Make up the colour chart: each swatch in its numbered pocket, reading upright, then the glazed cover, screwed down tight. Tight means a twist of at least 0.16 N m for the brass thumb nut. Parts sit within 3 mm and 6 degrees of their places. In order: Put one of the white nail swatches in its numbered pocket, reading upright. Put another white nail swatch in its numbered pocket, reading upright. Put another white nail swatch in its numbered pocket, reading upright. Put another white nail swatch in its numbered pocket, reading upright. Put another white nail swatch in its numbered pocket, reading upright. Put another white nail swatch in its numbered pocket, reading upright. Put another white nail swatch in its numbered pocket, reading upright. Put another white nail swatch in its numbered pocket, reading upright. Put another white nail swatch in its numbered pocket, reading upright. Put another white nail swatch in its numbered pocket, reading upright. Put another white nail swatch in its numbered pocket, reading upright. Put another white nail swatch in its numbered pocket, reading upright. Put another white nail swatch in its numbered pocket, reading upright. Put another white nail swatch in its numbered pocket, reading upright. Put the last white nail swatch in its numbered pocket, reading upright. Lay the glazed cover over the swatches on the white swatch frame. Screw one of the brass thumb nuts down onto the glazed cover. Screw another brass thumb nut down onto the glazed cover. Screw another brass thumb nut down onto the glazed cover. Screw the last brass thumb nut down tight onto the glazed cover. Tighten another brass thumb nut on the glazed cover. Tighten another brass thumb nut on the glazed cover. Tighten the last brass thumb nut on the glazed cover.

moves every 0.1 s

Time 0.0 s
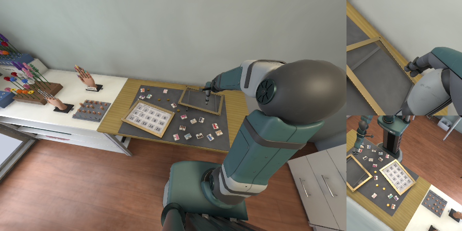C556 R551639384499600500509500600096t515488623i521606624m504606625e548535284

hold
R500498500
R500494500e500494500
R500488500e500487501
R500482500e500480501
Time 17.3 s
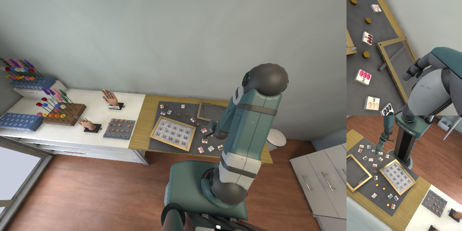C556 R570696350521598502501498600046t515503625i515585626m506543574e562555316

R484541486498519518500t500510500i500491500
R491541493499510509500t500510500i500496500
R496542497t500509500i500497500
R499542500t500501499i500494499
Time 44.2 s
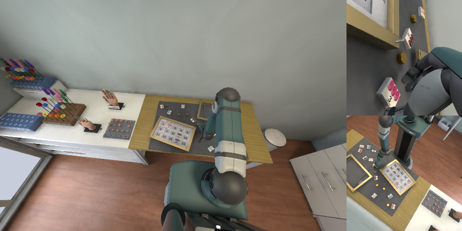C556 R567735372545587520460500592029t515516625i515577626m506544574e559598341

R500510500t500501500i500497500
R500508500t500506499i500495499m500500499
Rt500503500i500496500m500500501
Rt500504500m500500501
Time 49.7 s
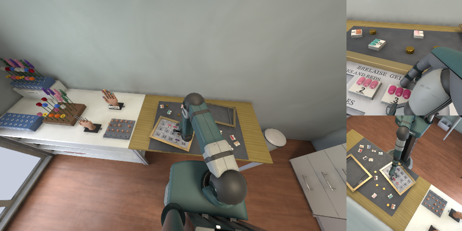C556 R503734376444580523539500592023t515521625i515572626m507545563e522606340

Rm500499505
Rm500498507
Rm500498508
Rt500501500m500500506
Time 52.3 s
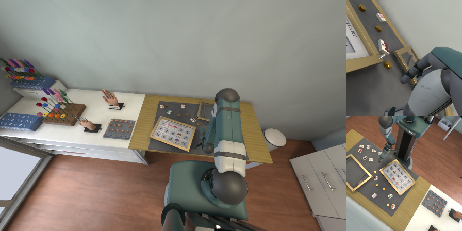C556 R563725354524593529494472596033t515514625i515579626m507543574e562600341

R558503465493495468500
R556503465492496469500
R553506465490496470500
R544514470490497475500
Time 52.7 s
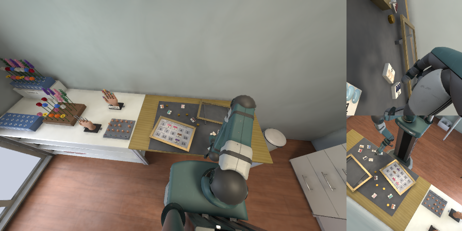C556 R587726340559577523478488597033t515514625i515579626m507543574e581607336

R534522476492498480500
R520522485495499488500
R509517493
R503509498499500499500
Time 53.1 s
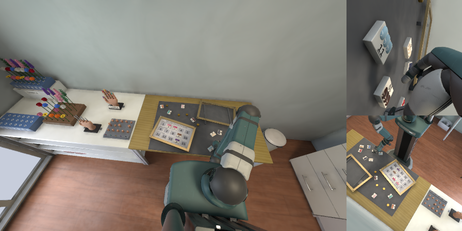C556 R596734333573566519475500597033t515514625i515579626m507543575e589618332

hold
hold
hold
R500506500500500500500t500512500i500488500
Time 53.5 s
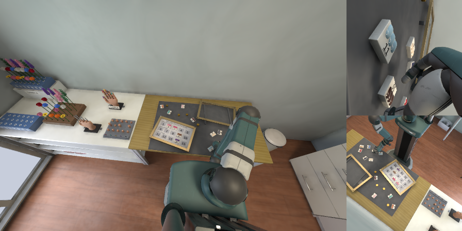C556 R597735333573566518475500597032t515514625i515579626m507543574e589618332

R500511500t500506500i500496500m500500499
R500510500t500505500i500496500m499500500
Rt500505500i500495500
Rt500504500
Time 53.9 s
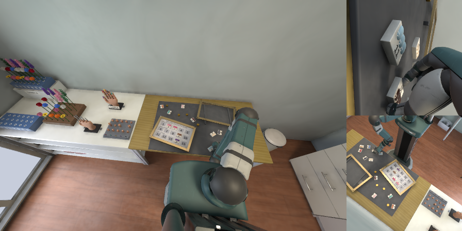C556 R597738333573566518475500597020t515522625i515571626m506543574e589622331

Rt500504500
Rt500503499i500496499
R501499500500501502500t500507498i501492498m501500497
R502498501498506510500t500508498i501491498
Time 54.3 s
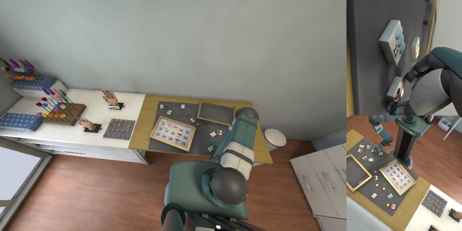C556 R597738333572567517477500597018t515524624i515569626m506543573e589621331

R503497502497513520500t500509498i501491498m501500497
R504496503498521529500m500500497
R505497502499528533500m500500497
R506497502502534534500m500500497
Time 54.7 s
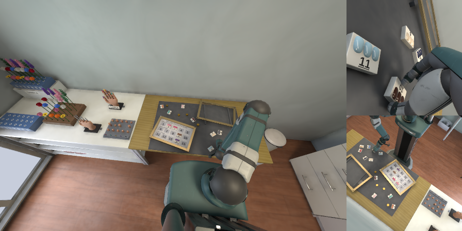C556 R598737333541591497508499600017t515524624i515569626m507543569e592606329

R506498501506537532500t501508499m500500497
R506498500510539528500
R505499498513540525500m500500497
R505500497516541523500
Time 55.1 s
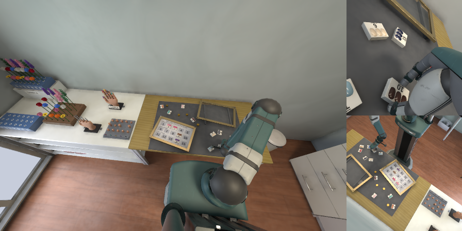C556 R598737333501600500560500580017t515524624i515569626m507543566e596599325

R504501496519540520500
R502501495523539517500t502508498m500501498
R500502494526537515500
R500503494530534513500
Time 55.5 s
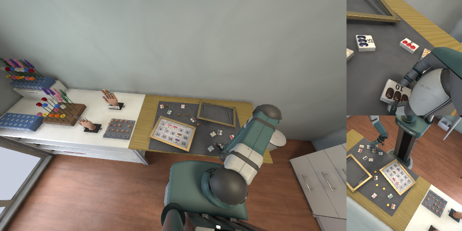C556 R598737333485592537593500538017t515524624i515569626m507544564e600606323

R499504493533530510500
R498504493532524507500
R498504494528517504500
R499503497517509501500
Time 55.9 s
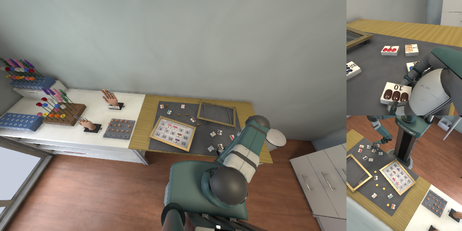C556 R598738332494568573600500508017t515524624i515569626m507544563e601625322

R500501498507503500500
R500500500
hold
hold
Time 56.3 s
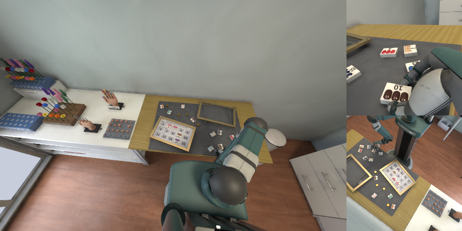C556 R598738332495566575600500507018t516524624i515569626m507544563e601629322

hold
R500491500499499500500
R498481502496497499500
R494470508489491497500
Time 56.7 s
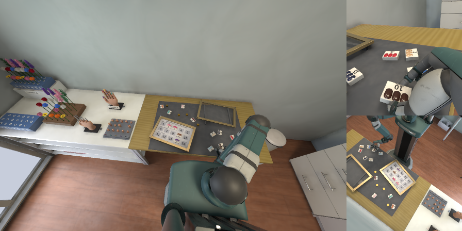C556 R597733333493569572600499510018t516524624i515569626m507544563e601624323

R489466513481483495500
R482473518473474492500
R477486521469466491500
R474494523467461491500
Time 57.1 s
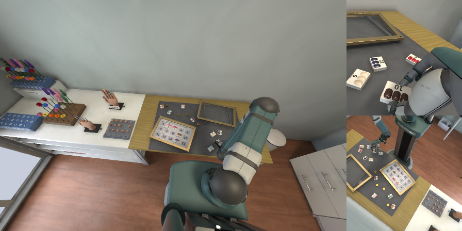C556 R590725338482591536588499547018t516524624i515569625m507544563e594598327

R473497523468459491500
R472498522470456492500
R470499521471454493500
R469500520472452494500
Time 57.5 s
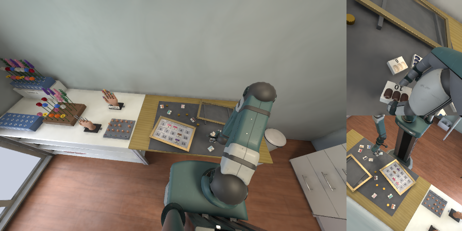C556 R579725344488598484545519587018t516524624i515569625m507544563e579581329

R467500519474451495500
R466501518476450496500
R465502516477449498500
R464503514477449499500
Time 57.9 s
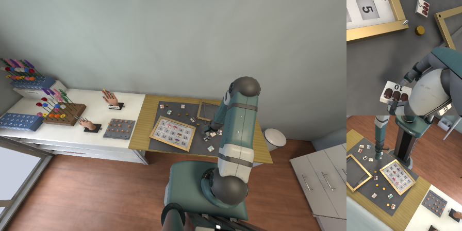C556 R568724349513589456490546589018t516524624i515569625m507544563e564578332

R464502512478448501500
R464502510479448503500
R465502507479449505500
R467502505478450507500
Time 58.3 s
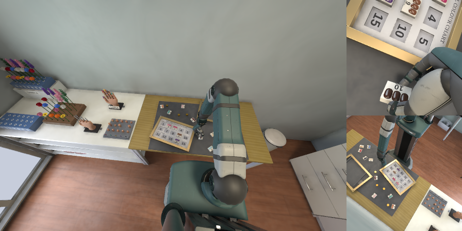C556 R553725353550574454434566535018t516524624i515569625m507544563e550584337

R469501503478451509500
R470501502478451511500
R470500501478453513500
R470500501477455514500
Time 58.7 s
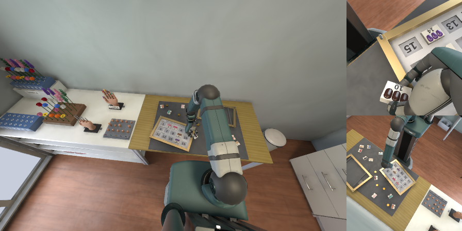C556 R541725354565571472425555464018t516524624i515569625m507544563e536594340

R470500500476457516500
R471500500475459517500t499508499m500501499
R472501499474462518500
R476508499477469517500
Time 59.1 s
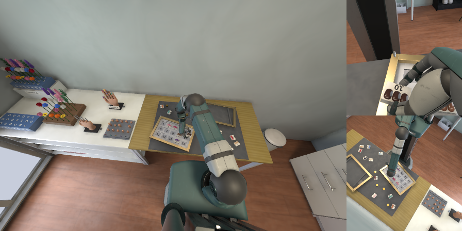C556 R528725354560578481452516414018t515524624i515569625m507545563e524608340

R482517499482478513500
R490519499489487508500
R496517500
R499509500499499501500
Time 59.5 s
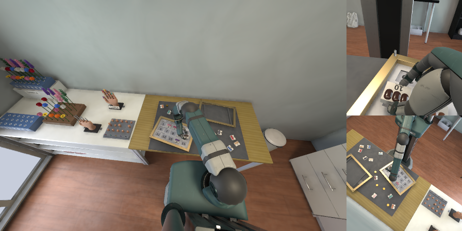C556 R524732354555581480466500406018t515524625i515569625m507545563e520622339

R500504500
hold
hold
R498501501498503495500
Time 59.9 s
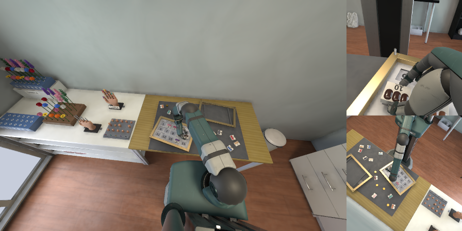C556 R524733354556580479465500406018t515524625i515569625m507545563e520624339

R496502502495505490500
R495503503494506488500
R496503503494506487500
R497503503494506487500
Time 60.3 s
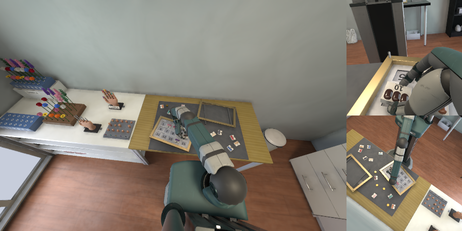C556 R523733355566568468457499410018t515524625i515569625m507545563e520638336

R497503503495505489500
R499502500497503493500
Rt502508498
hold
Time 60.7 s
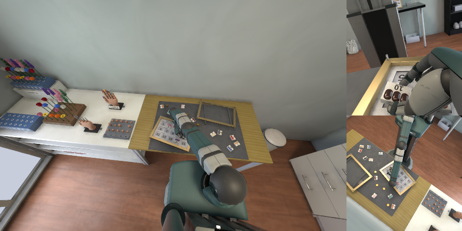C556 R523733355570561463454500411018t515524624i515569625m507545563e522656330

R500501500e501508496
Re501507496
R500501499
R500500499
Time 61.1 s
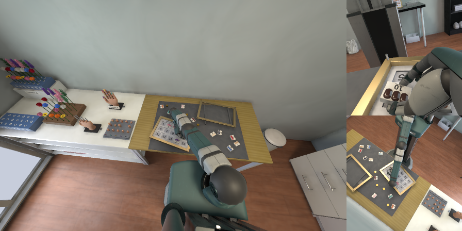C556 R523734355570561463454500411018t516524624i515569625m507545563e522658329

hold
hold
Rt499508498
hold
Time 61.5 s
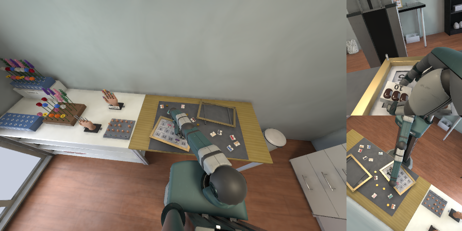C556 R523734354570561463454500411018t516524624i515569625m507545563e522657329

hold
hold
hold
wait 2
R500497501
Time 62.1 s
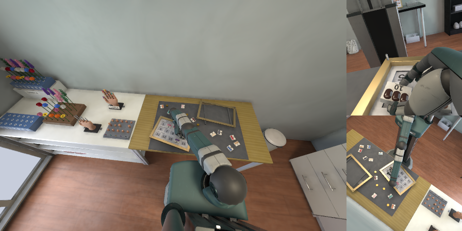C556 R523734354570561463454500411018t516524624i515569625m507545563e522657329

R500494502501500500500
R500498502
R500504501e503517492
R501506498e504526488
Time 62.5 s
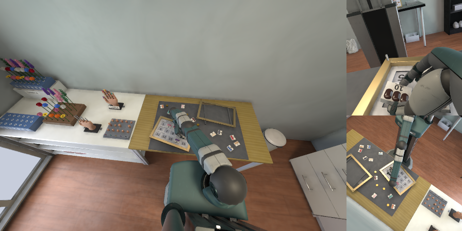C556 R523734355570561463454500411018t515524624i515569625m507545562e522656330

R500503498e502516491
Re501507496
hold
hold
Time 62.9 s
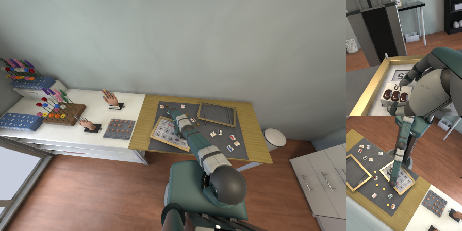C556 R523734355570561463454500411018t516524624i515569625m507545562e522661327

hold
hold
R500498503501499502500e496473515
R501495502502499504500
R501496500502499503500
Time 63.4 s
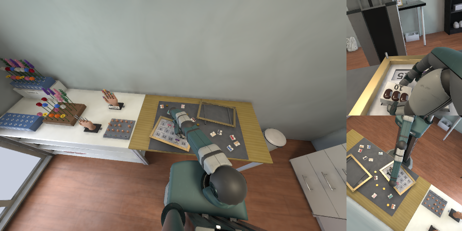C556 R522734355569563465455500411018t515524624i515569625m507545563e521651332

R501501499
R501504500
R500503501
hold
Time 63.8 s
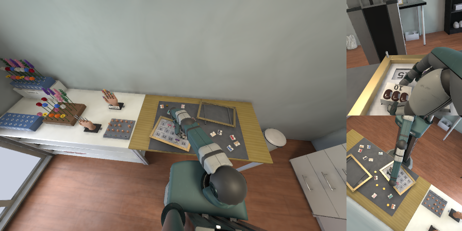C556 R523734355569564465455500411018t516524624i515569625m507545562e521649333

hold
hold
Rt500504499i501496499
Rt499500500i499500500
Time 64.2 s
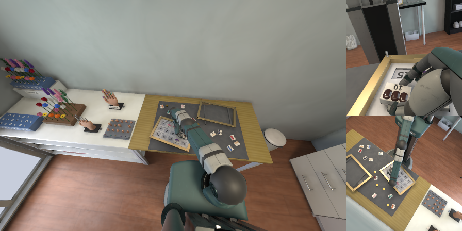C556 R523734355569564466455501411019t516524624i516569625m507545562e521650333

Rt500498500i500502500
Rt500497500i500503500
hold
Ri500503500m500500501
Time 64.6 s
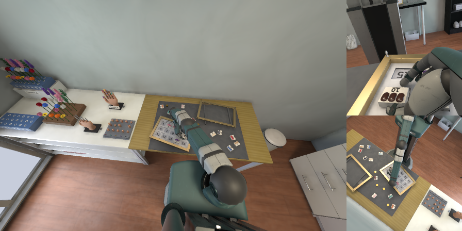C556 R523734355569564466455501411023t516521624i515572625m507545562e521650332

Ri500502500m500499505
Rm500498507
R501498500t499500500m500498508
R501496500m500500506
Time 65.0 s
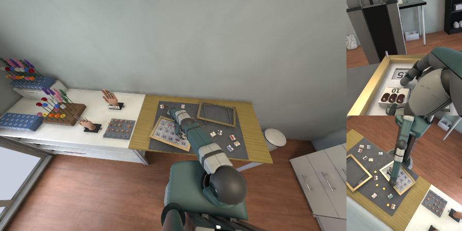C556 R523734355569564465455500411023t516521624i515574625m507543570e521649333

R500494500m500500504
R500492500m500500503
R500493499
hold
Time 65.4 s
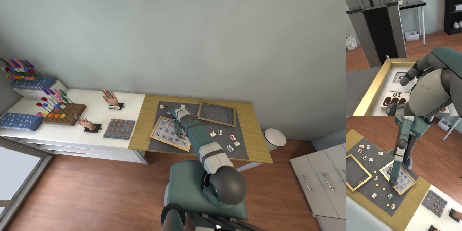C556 R523731355569564466455500411023t515520624i515574625m507543574e520644335

hold
hold
hold
R499506501
R499510501499499501500
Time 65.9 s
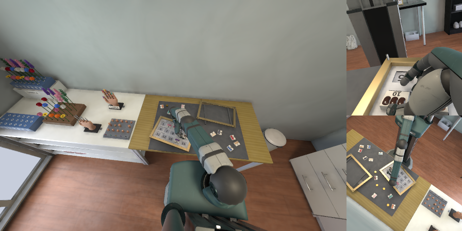C556 R522733355569564466455500411023t515520624i515574625m507543574e520645334

R500509500
R500504500500500500500
hold
hold
hold
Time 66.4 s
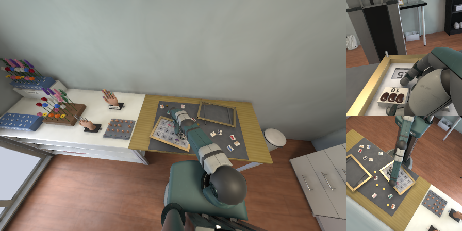C556 R522734355569564466455500411023t515520624i515574625m507543574e521651332

hold
Rt500504500i500495500
hold
Ri500495500
Rt500499500i500499499
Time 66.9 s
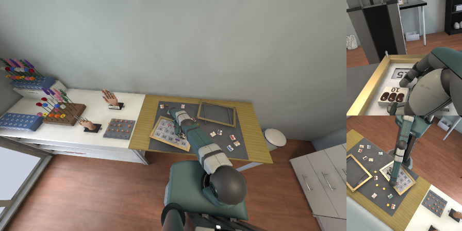C556 R522734355569564466455500411018t515523624i515570626m507543574e521651332

Rt500503500i500495499m500501499
Ri500496499m500500497
R500498500t500503500
R500495500t500503500i500497500m500500497
